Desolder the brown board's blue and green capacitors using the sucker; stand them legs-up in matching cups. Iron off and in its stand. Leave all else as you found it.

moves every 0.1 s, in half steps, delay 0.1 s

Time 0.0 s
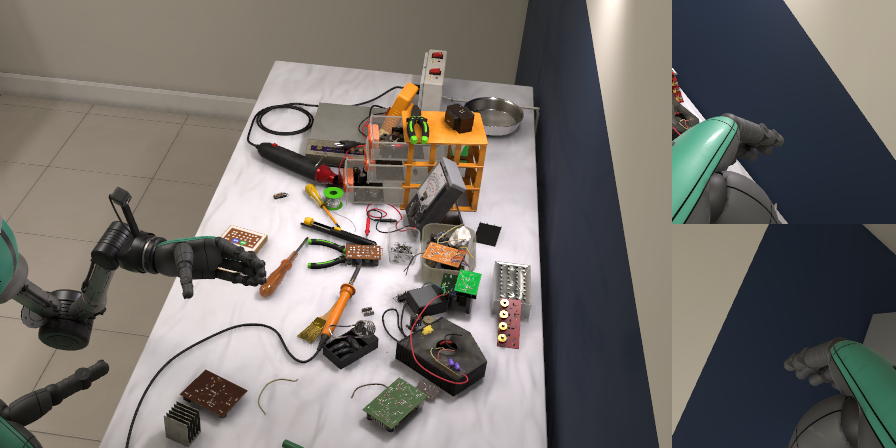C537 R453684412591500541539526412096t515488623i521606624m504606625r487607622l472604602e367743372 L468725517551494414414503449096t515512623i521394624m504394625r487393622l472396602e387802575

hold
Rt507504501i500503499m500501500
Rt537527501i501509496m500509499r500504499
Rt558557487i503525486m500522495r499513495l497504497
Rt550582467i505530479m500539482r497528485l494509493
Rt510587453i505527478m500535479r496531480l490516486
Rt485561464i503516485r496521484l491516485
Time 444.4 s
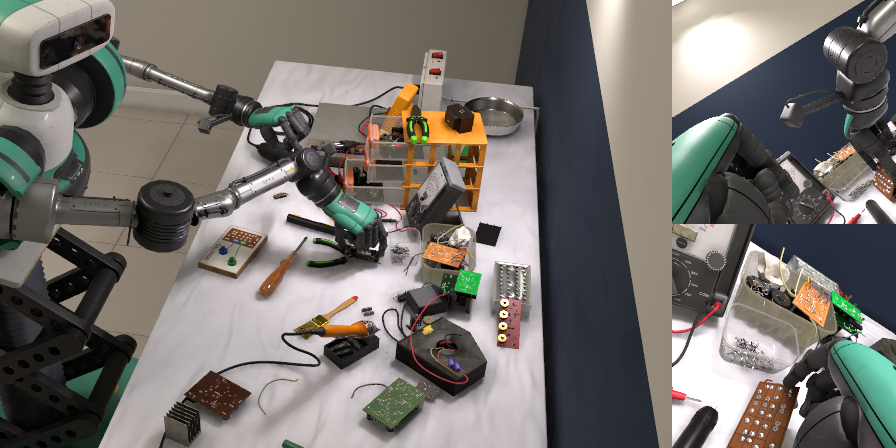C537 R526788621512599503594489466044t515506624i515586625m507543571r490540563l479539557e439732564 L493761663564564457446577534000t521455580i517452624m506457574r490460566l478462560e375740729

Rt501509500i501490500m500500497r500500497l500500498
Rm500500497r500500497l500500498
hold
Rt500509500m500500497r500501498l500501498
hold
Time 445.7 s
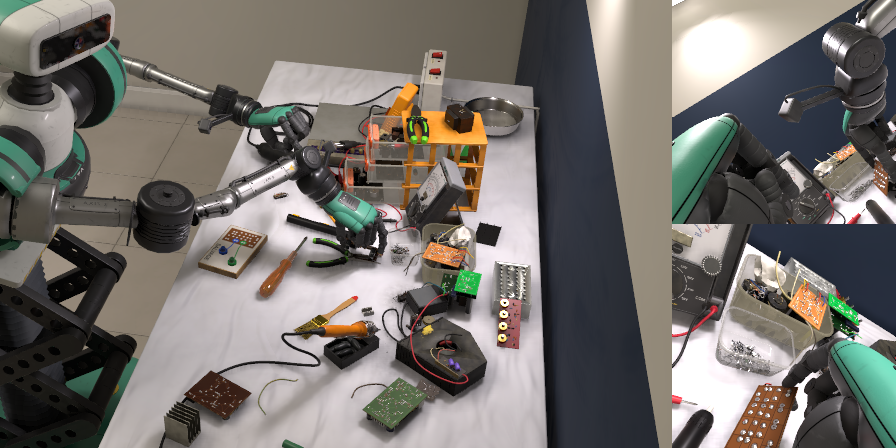C537 R526787620513599504594489466042t515508624i515584625m506545563r490542556l478542551e439731563 L493761663564564457446577534000t521455580i517452624m506457574r490460566l478462560e375740729

R499498489525488492500
R499502489530486492500
R499504489531484492500
R500504491531484492500
R500504491531486492500
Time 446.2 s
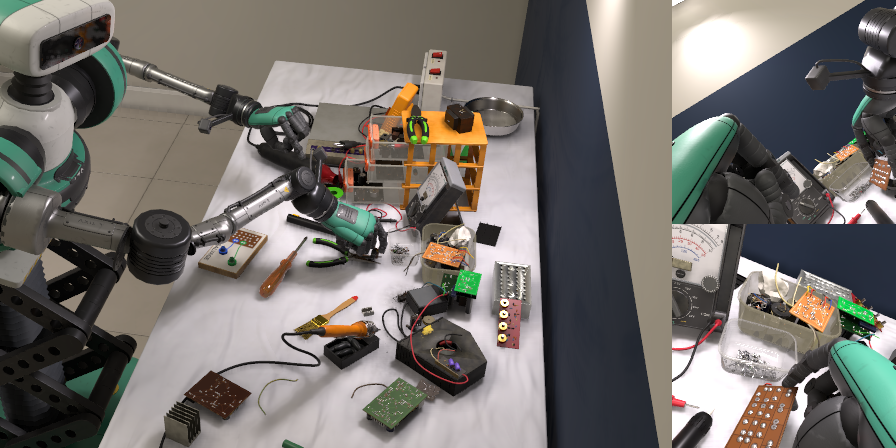C537 R526787619517594529596490475042t515508624i515584626m506545563r490542556l478542551e440734547 L493761663564564457446577534000t521455580i517452624m506457574r490460566l478462560e375740729

R500506491533486491500
R500508491533484491500
R502508490531484492500
R502506490531486492500e483522464
R500506491533486491500e484520468
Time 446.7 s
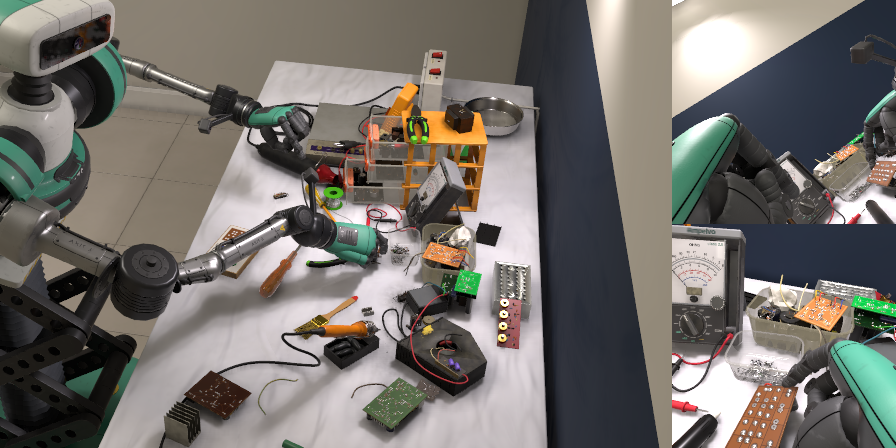C537 R527788618518581556598488485042t515508624i515584626m506545563r490542556l478542551e435741533 L493761663564564457446577534000t521455580i517452624m506457574r490460566l478462560e375740729

R500508491533484491500
R500508491530486492500
R501504493520492495500
hold
hold
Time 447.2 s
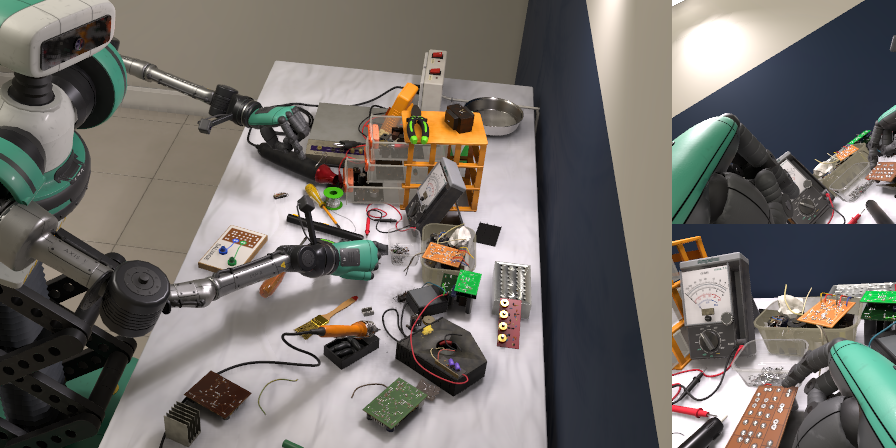C537 R527789616516564575599485492042t515508624i515584626m506545563r490542556l478542551e432745527 L493761663564564457446577534000t521455580i517452624m506457574r490460566l478462560e375740729

hold
R499500503500500504500
R501504502500500509500
R503504501501500511500
R503504501501500511500
R500504500499500507500
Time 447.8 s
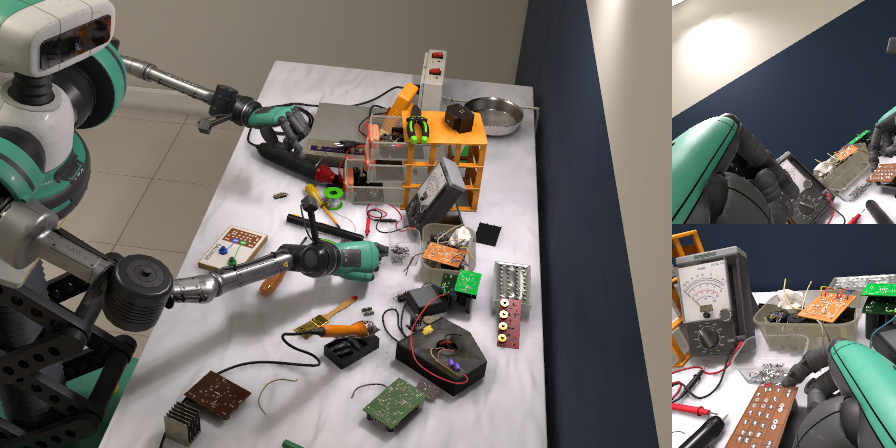C537 R527790617513565575599490492042t515508624i515584626m506545563r490542556l478542551e434742528 L493761663564564457446577534000t521455580i517452624m506457574r490460566l478462560e375740729

R500506500
hold
R500498500
hold
hold
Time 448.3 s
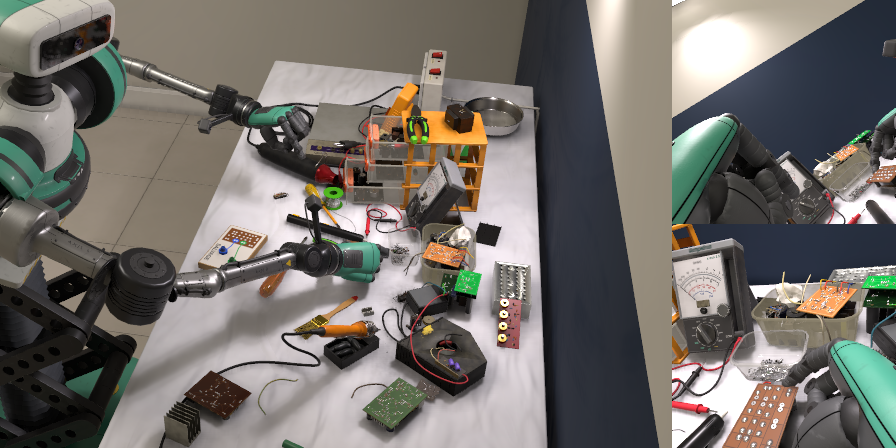C537 R527791617511565575599493492042t516508624i515584626m506545563r490542556l478542551e435740529 L493761663564564457446577534000t521455580i517452624m506457574r490460566l478462560e375740729

hold
hold
hold
R500498500500498500500
R500498500501496502500
R497498504501492502500
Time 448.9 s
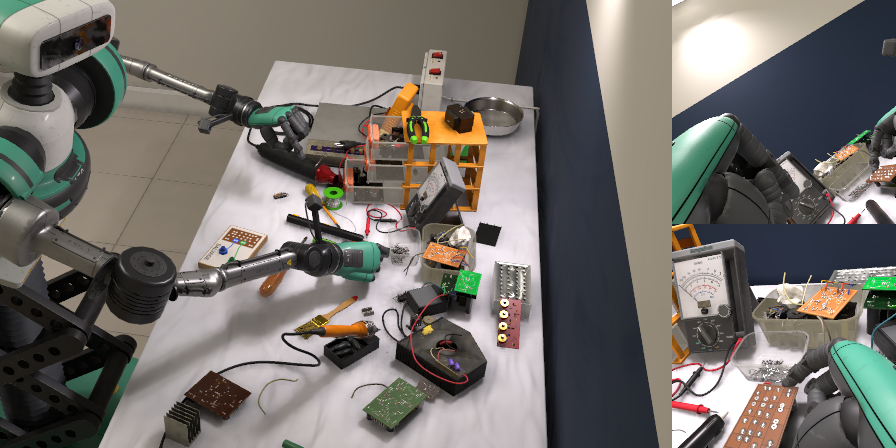C537 R527790617510565575600493493042t515508624i515584626m506545563r490542556l478542551e435740529 L493761663564564457446577534000t521455580i517452624m506457574r490460566l478462560e375740729

R497500508501488502500e512472512
R503498505500488500500e510478515
R505498502499492498500
R504498500499494498500
R498504501
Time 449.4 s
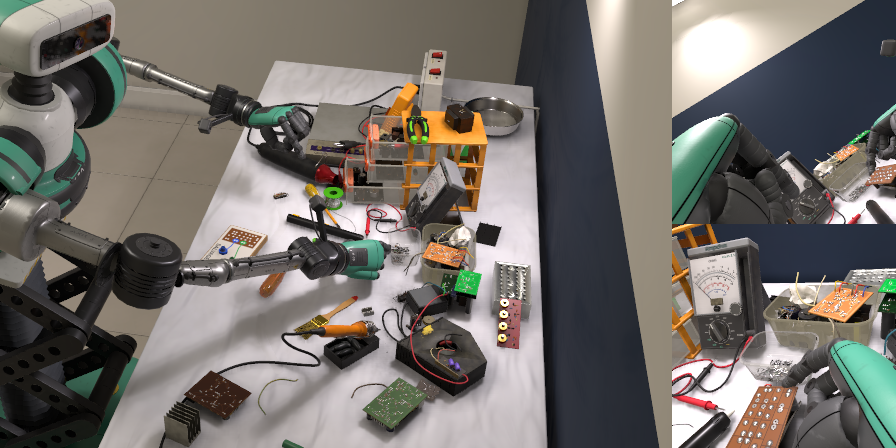C537 R527790618503565576600493501042t515508624i515584626m506545563r490542556l478542551e437734532 L493761663564564457446577534000t521455580i517452624m506457574r490460566l478462560e375740729

R500504500
R500504500
hold
R500498500
hold
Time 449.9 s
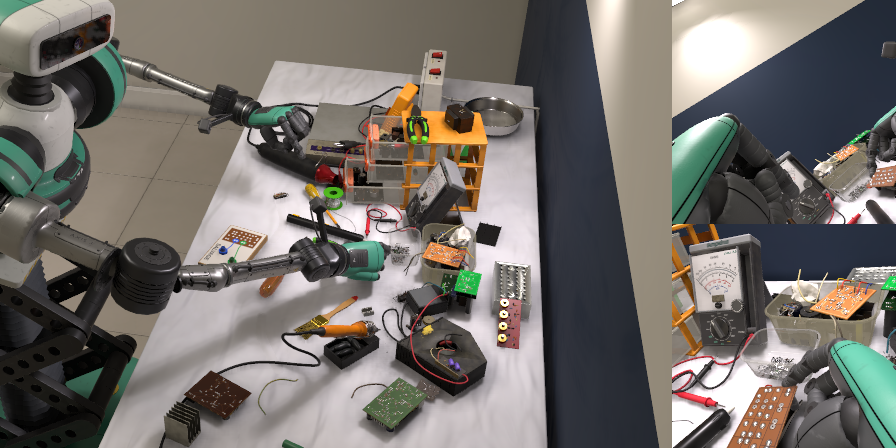C537 R527791618503565576600493502042t516508624i515584626m506545563r490542556l478542551e437737532 L493761663564564457446577534000t521455580i517452624m506457574r490460566l478462560e375740729

hold
hold
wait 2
R499492498500502500500
R498486496500504500500
R496490495500508500500e501486488
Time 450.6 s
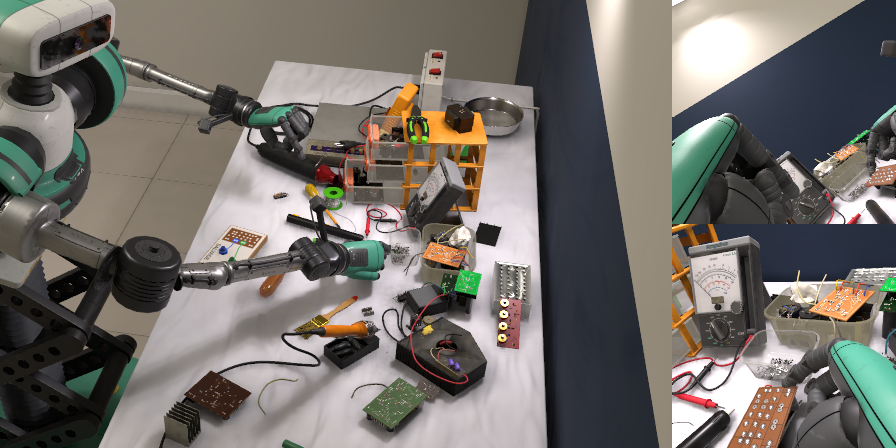C537 R527789618504565576600493501042t515508624i515584626m506545563r490542556l478542551e437734531 L493761663564564457446577534000t521455580i517452624m506457574r490460566l478462560e375740729

R495496494500512500500e492512484
R495500494501514502500
R499498489500514500500
R500502491500512500500
R500502491500510500500
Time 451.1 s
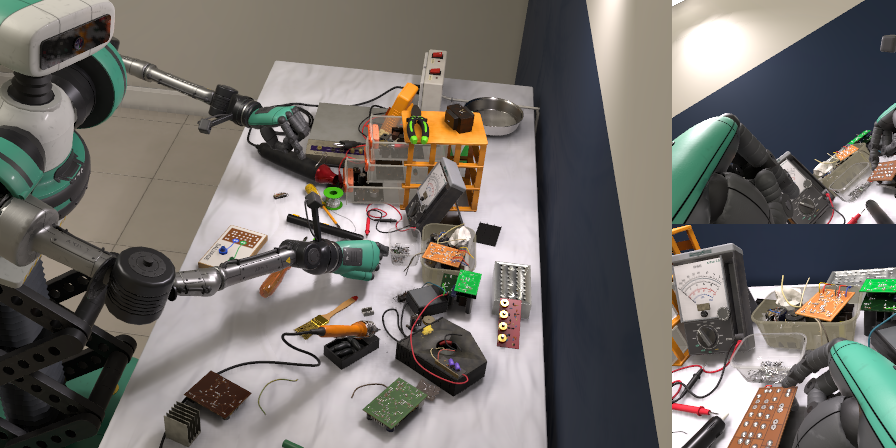C537 R527789616511565575599493491042t515508624i515584626m506545563r490542556l478542551e435739528 L493761663564564457446577534000t521455580i517452624m506457574r490460566l478462560e375740729

R499502498
hold
R500500500
hold
hold
hold
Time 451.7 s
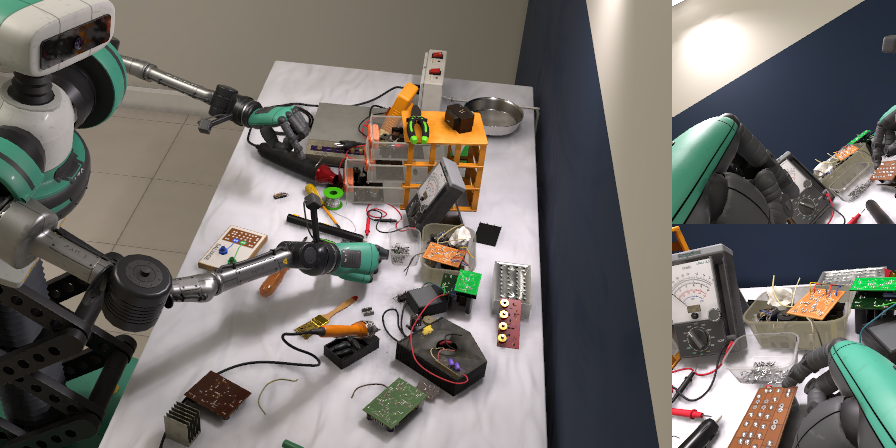C537 R527790615513565575599494488042t515508624i515584626m506545563r490542556l478542551e433742527 L493761663564564457446577534000t521455580i517452624m506457574r490460566l478462560e375740729

hold
R500502500501500502500
hold
R500504500500500504500
R500504500500500504500
R500504500500500504500
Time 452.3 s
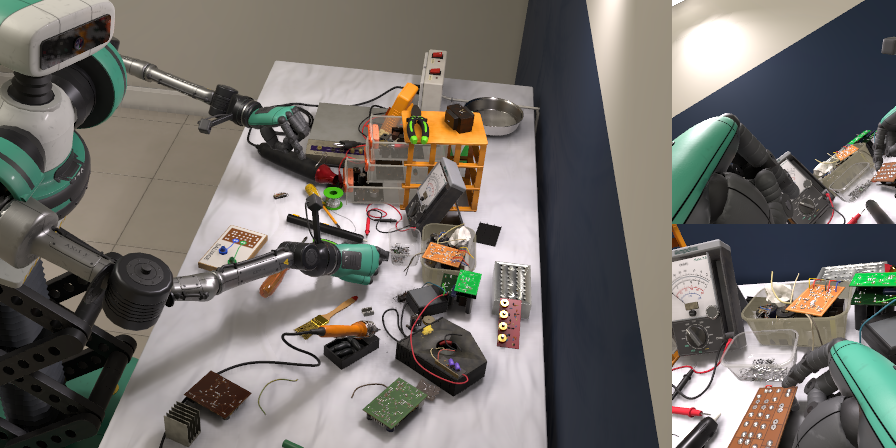C537 R527790615512565575599496488042t515508624i515584626m506545563r490542556l478542551e434742528 L493761663564564457446577534000t521455580i517452624m506457574r490460566l478462560e375740729

hold
R500504500
R500506500
R500498500
hold
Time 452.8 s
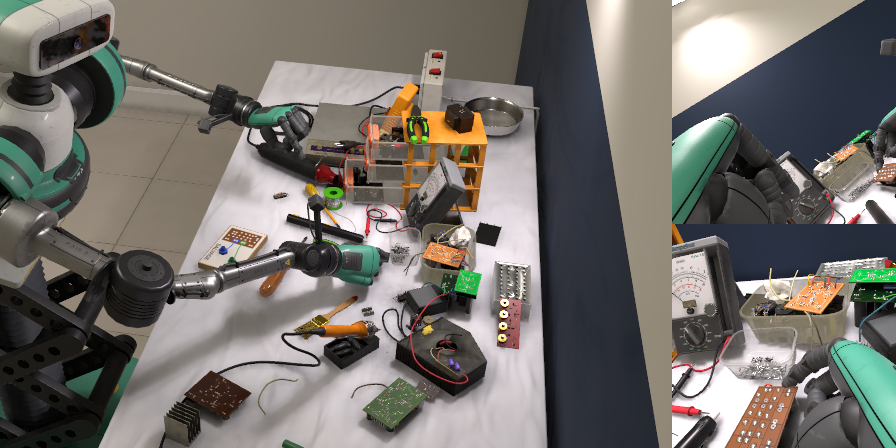C537 R527791615511565575599498488042t516508624i515584626m506545563r490542556l478542551e434741528 L493761663564564457446577534000t521455580i517452624m506457574r490460566l478462560e375740729

hold
hold
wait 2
R500500500
R498502501t500506500i500493500r500501499
Rt500502500i500498500r500501500
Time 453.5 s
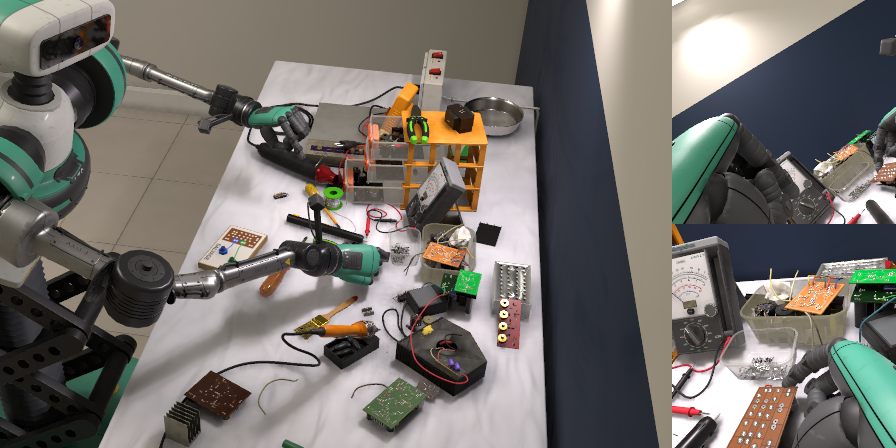C537 R527791615511565575599497488042t515508624i515584626m506545563r490542556l478542551e434741528 L493761663564564457446577534000t521455580i517452624m506457574r490460566l478462560e375740729

Rt500499500i500501500r500499500
Rt499498500i500501500r500499500
Rt499498500i500501500
Rt499497500i500502500
Rt499494500i500506500m500499502r500500502l500499501
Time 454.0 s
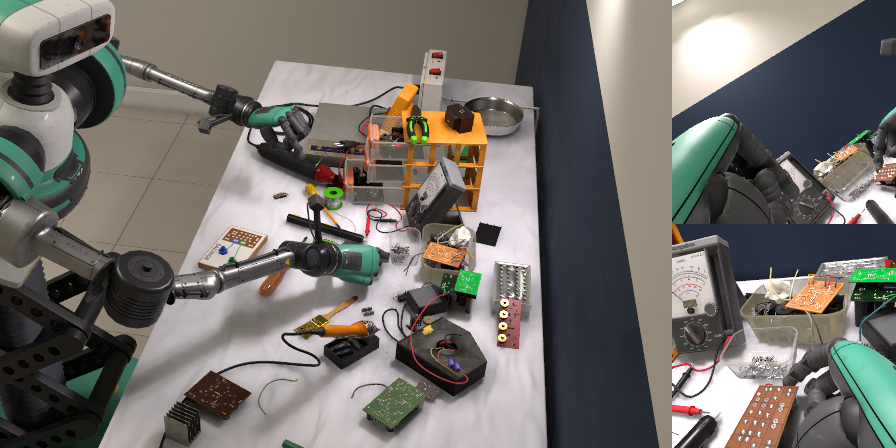C537 R527791615511565575599498488044t516506624i515587626m506545563r490542556l478542551e434741528 L493761663564564457446577534000t521455580i517452624m506457574r490460566l478462560e375740729

Rt498492500i500506500m500499505r500499504l500499504
Rt498492500m500500506r500499503l500499503
Rt499497500m500500506r500499506l501498503
Rm500500506l501498503
Rt500501500m500499505r500500504
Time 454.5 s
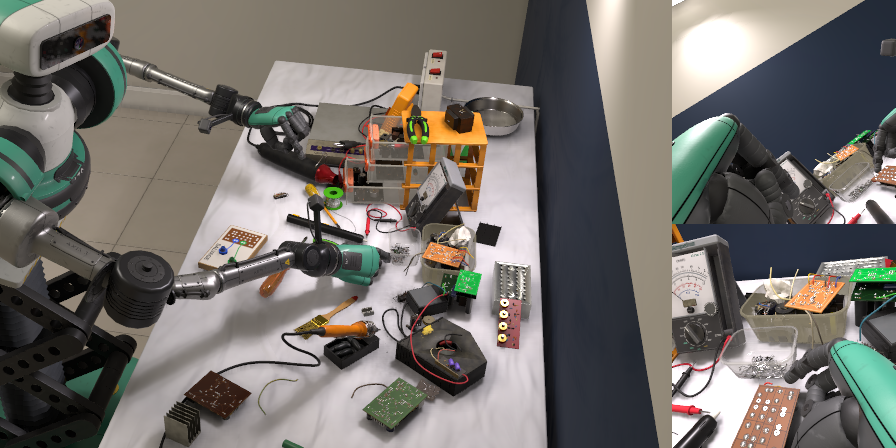C537 R527791615511565575599498488055t515498624i515593626m506544570r490540562l479539555e434741528 L493761663564564457446577534000t521455580i517452624m506457574r490460566l478462560e375740729

R498500501t500501500r500500502
Rt500501500r500500502l500500502
R497500499t500501500m500500501
R497498499
R498498501l500501501
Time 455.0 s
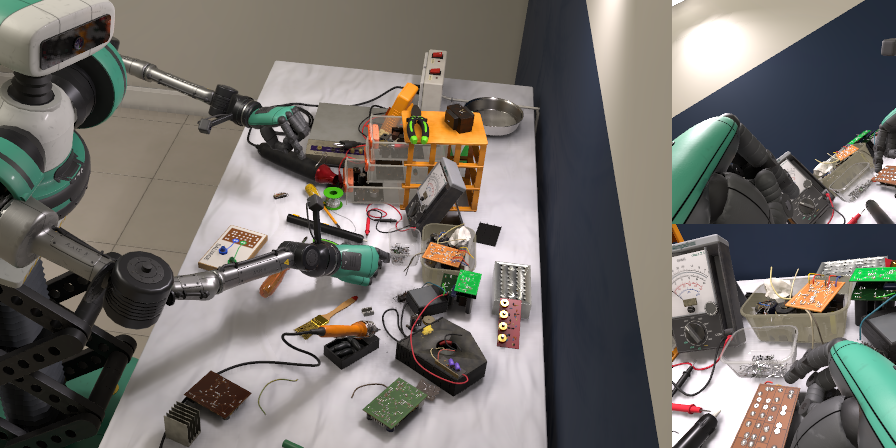C537 R526791615511565575599498488053t515500625i515593626m506543574r490540566l479538559e434741528 L493761663564564457446577534000t521455580i517452624m506457574r490460566l478462560e375740729

hold
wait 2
R499498498
R498492492
R497484484
R497480479
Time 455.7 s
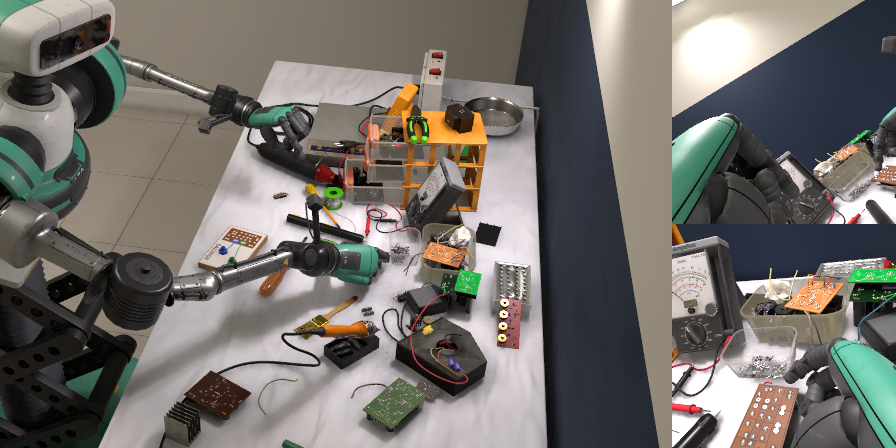C537 R526790614511565575599497488053t515500625i515593626m506544574r490540566l478539560e434741527 L493761663564564457446577534000t521455580i517452624m506457574r490460566l478462560e375740729

R496478478
R497470479
R497460479
R496454482
R496454482
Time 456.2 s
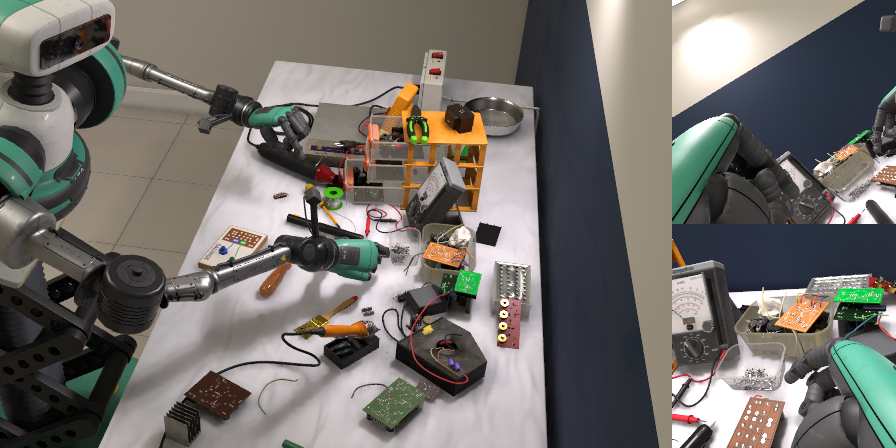C537 R525782609511565575599497487053t515500625i515593626m506544574r490540566l478539560e433737521 L493761663564564457446577534000t521455580i517452624m506457574r490460566l478462560e375740729

R497468488
hold
hold
hold
hold
R484478499e495488485 L525516474501504506500
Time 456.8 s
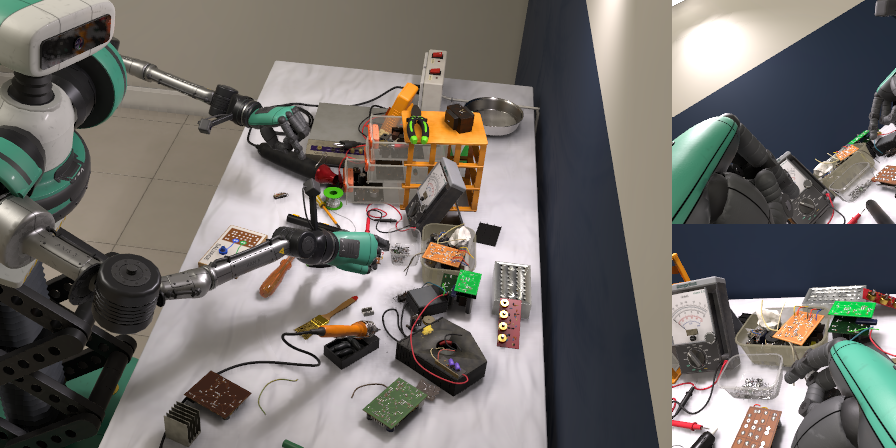C537 R525777607511565575599498488053t515500625i515593626m506544574r490540566l478539560e432734518 L493761663564564457446577534000t521455580i517452624m506457574r490460566l478462560e375740729

R467458496e487482468 L550532452501508511500
R466456494e484484468 L557532448503510510500
R469464495e487488473 L548528457504508509500
R472464498 L542526462502506508500
R472466498 L538526464502506508500
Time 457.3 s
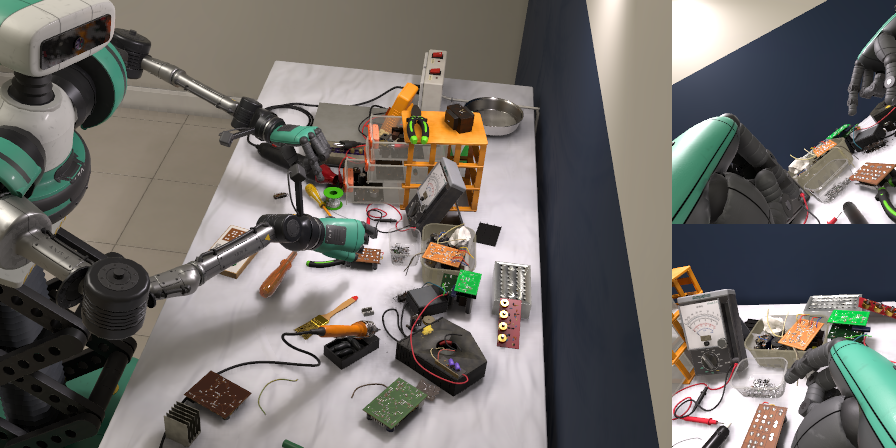C537 R518768606511565575599497487053t515500625i515593626m506544574r490540566l478539560e429731512 L504769652556569454443572539000t521455580i517452624m506457574r490460566l478462560e392740729

R472466498 L538524464502506508500
R471468496 L538524464502506508500
R474470497 L538528464502506508500
R484480499 L530538470503504505500
L521548479502504504500
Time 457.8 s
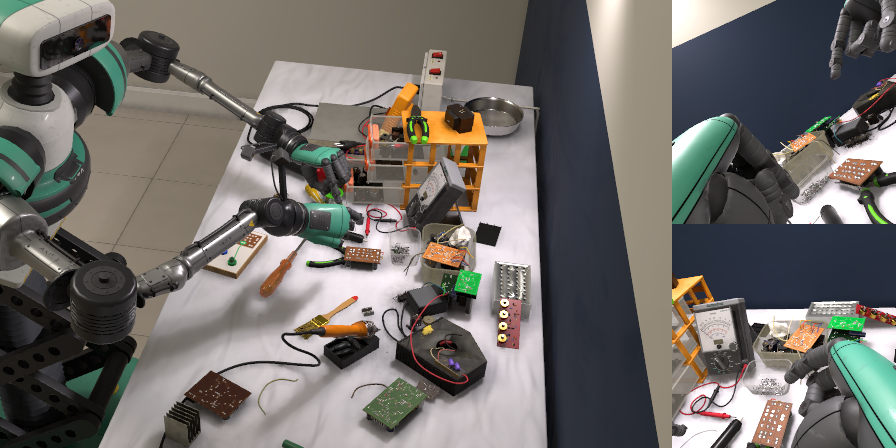C537 R511760605511565575599497487053t515500625i515593626m506544574r490540566l478539560e426729507 L514777643548574453440567543000t521455580i517452624m506457574r490460566l478462560e409739725

L510552489
L503544496
L497528499
L500508500
L500500500
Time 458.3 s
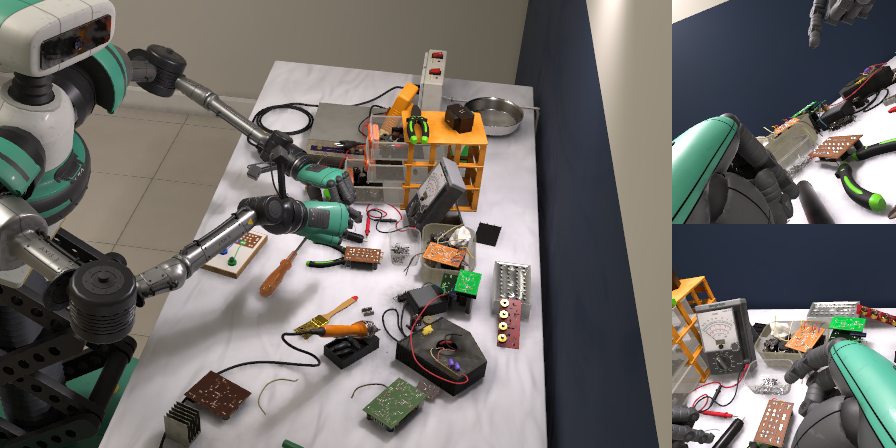C537 R511760605511565575599498488053t515500625i515593626m506544574r490540566l478539560e426728506 L515787641547574452439566544000t521455580i517452624m506457574r490460566l478462560e412746721

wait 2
L499502498
L499506498
L499510498
L499508498
L500506500
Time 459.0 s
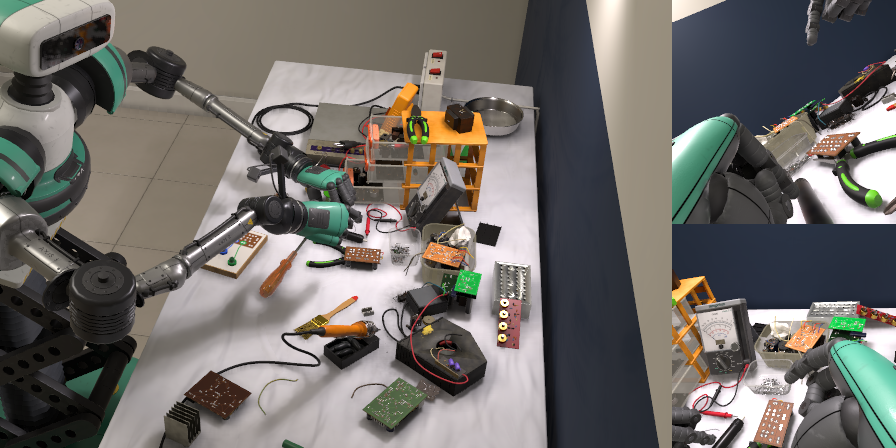C537 R511760605511565575599498488053t515500625i515593626m506544574r490540566l478539560e426728506 L515788641547574452440566544000t521455580i517452624m506457574r490460566l478462560e412747720

L500506500
L500506500
L499506498
L500498500
L500498500
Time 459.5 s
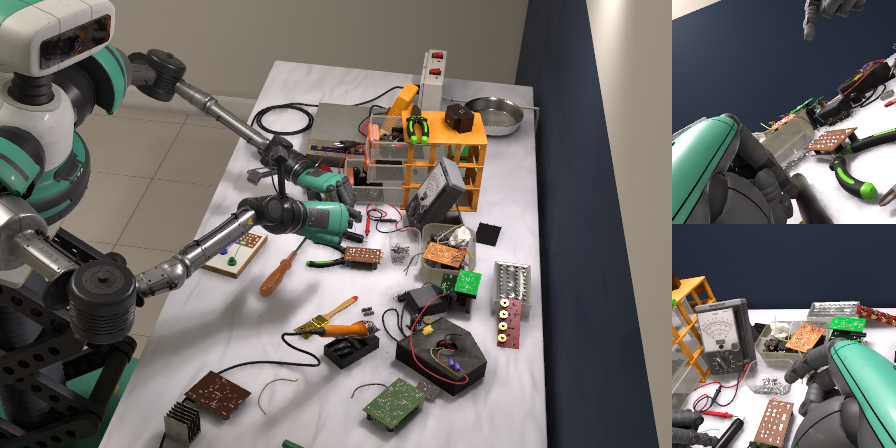C537 R511760605511565575599498488053t515500625i515593626m506544574r490540566l478539560e426728506 L515790641547574452440566544000t521455580i517452625m506457574r490460566l478462560e412748720

hold
Li500501500
hold
hold
L499500498
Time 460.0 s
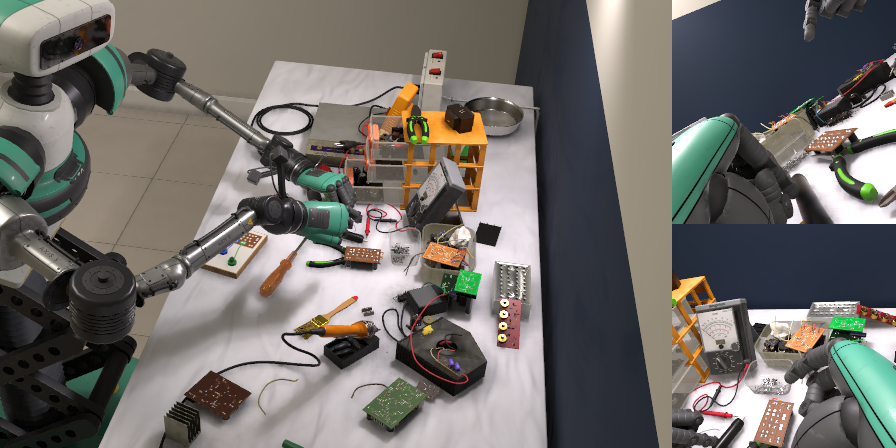C537 R511760605511565575599498488053t515500625i515593626m506544574r490540566l478539560e426728506 L515790641547574452439566544000t521455580i517452624m506457574r490460566l478462560e412748720

L497500495
L496500491
L495500489
L495502489
L495502489
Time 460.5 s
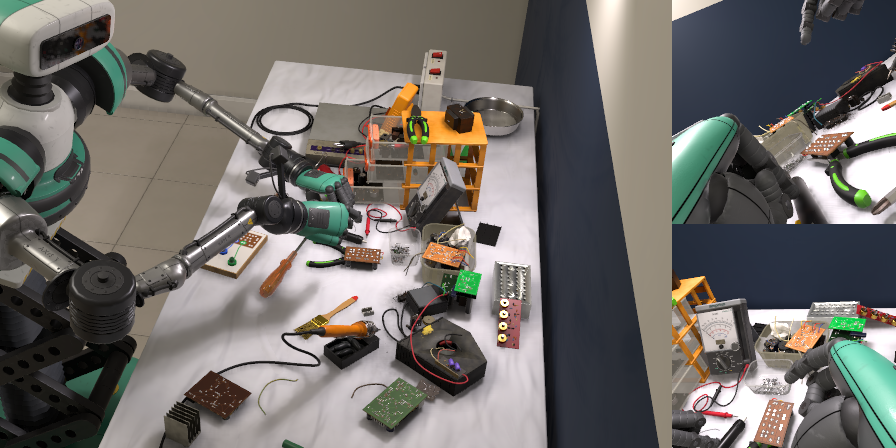C537 R511760605511565575599498488053t515500625i515593626m506544574r490540566l478539560e426728506 L514789639547574452440566544000t521455580i517452624m506457574r490460566l478462560e412749720

L495504489501500502500
L497504488
L497502490
L496502491
L496504491
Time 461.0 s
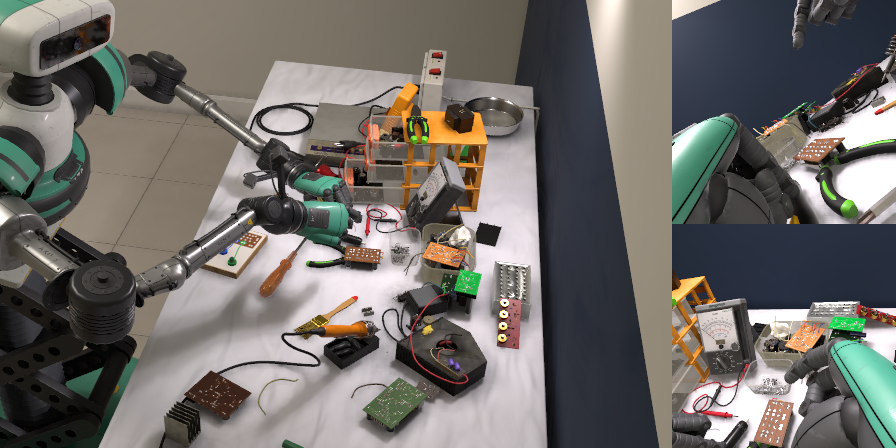C537 R511760605511565575599498488053t515500625i515593626m506544574r490540566l478539560e426728506 L513789636546575452439566544000t521455580i517452624m506457574r490460566l478462560e412749719

L497504488
L497502490
L497502495
Li500499500
hold
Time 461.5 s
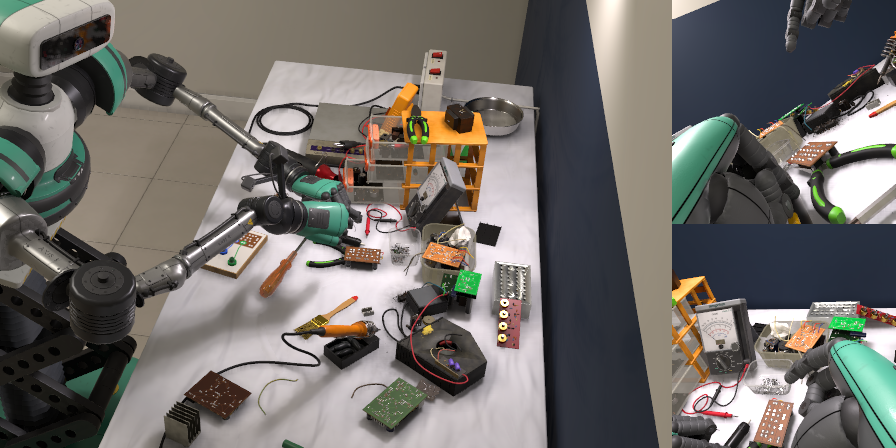C537 R511760605511565575599498488053t515500625i515593626m506544574r490540566l478539560e426728506 L513790634546575452439566544000t521455580i517453624m506457574r490460566l478462560e412750719

hold
L501496502i500498501
L501486502
L497466504i499497501
L494448505i500499500
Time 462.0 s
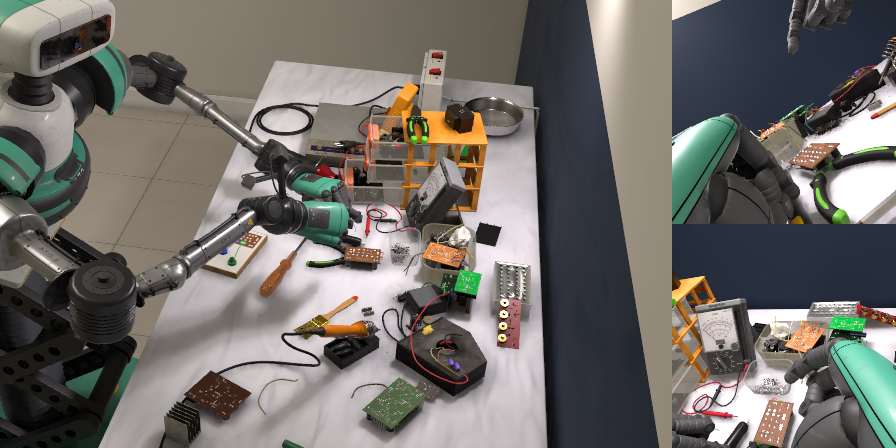C537 R511760605511565575599498488053t515500625i515593626m506544574r490540566l478539560e426728506 L513788635546575452439566544000t521456580i518452625m506457574r490460566l478462560e412749719

L490446507501504502500
L488452508501508506500i500501500
L487456511500512509500i500501500
L486464509501512511500
L486474511501512511500
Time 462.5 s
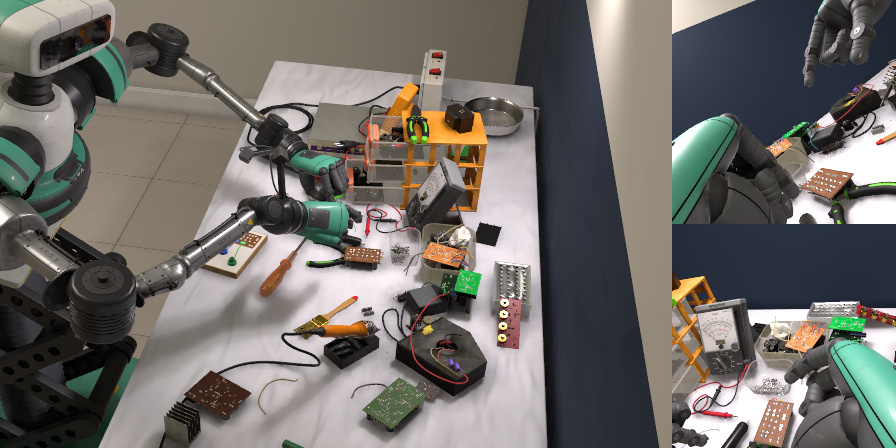C537 R511760605511565575599498488053t515500625i515593626m506544574r490540566l478539560e426728506 L510776636540577450439563548000t521456580i517452625m506457574r490460566l478462560e414734724

L486482513501512511500
L486486513502512513500
L486484511503512512500
L479476517503518516500
L472470520502524523500
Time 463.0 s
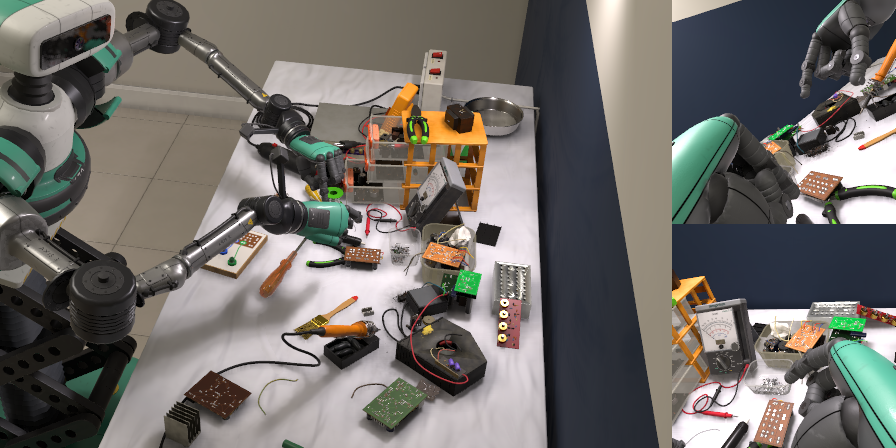C537 R511760605511565575599498488053t515500625i515593626m506544574r490540566l478539560e426728506 L505771639527581447439556555000t521456580i517453624m506457574r490460566l478462560e416721726

L471466523504526527500
L471466523504528527500
L470466521504528527500
L470466521504528527500
L471464518504528527500
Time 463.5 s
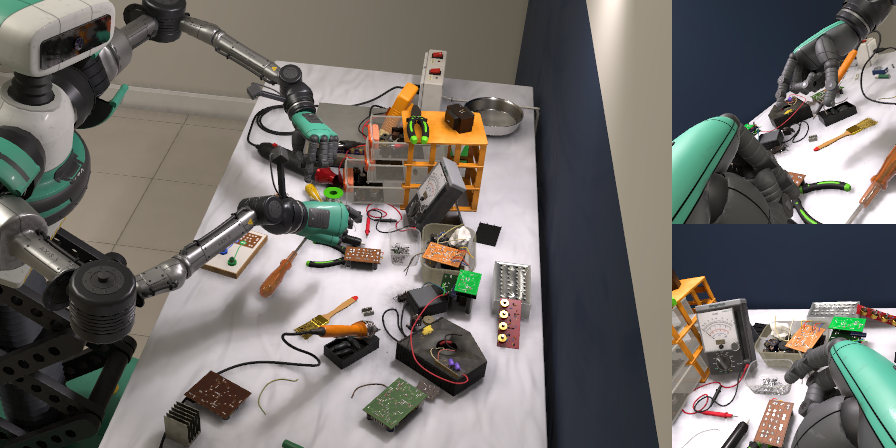C537 R511760605511565575599498488053t515500625i515593626m506544574r490540566l478539560e426728506 L496763645495584447442541571000t521456580i517453624m506457574r490460566l478462560e415714726

L473464517502526523500
L483476510501518515500
hold
hold
hold
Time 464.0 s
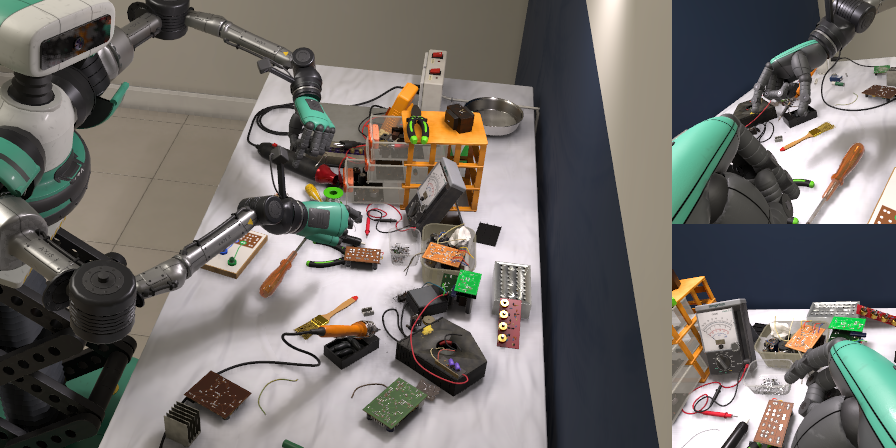C537 R511760605511565575599498488053t515500625i515593626m506544574r490540566l478539560e426728506 L491757648476583450449533579000t521456580i517453624m506457574r490460566l478462560e418712725

hold
hold
hold
hold
hold
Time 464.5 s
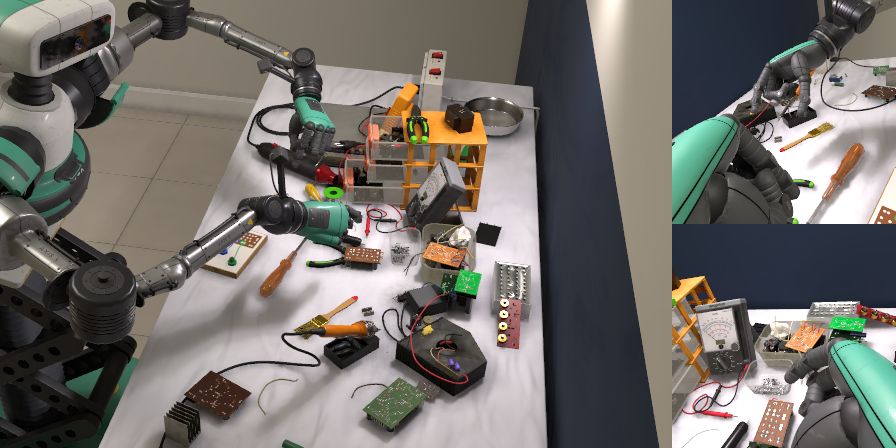C537 R511760605511565575599498488053t515500625i515593626m506544574r490540566l478539560e426728506 L491757648476583450449533579000t521456580i517453624m506457574r490460566l478462560e418712725

hold
hold
hold
hold
hold
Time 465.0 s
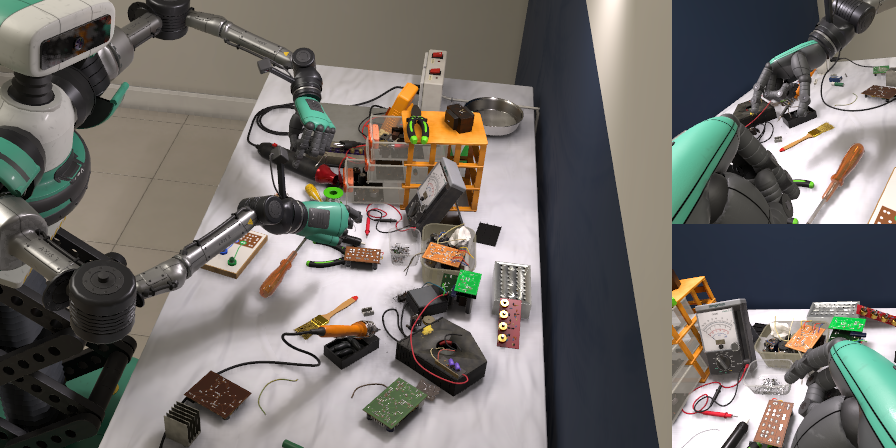C537 R511760605511565575599498488053t515500625i515593626m506544574r490540566l478539560e426728506 L491757648476583450449533579000t521456580i517453624m506457574r490460566l478462560e418712725

done
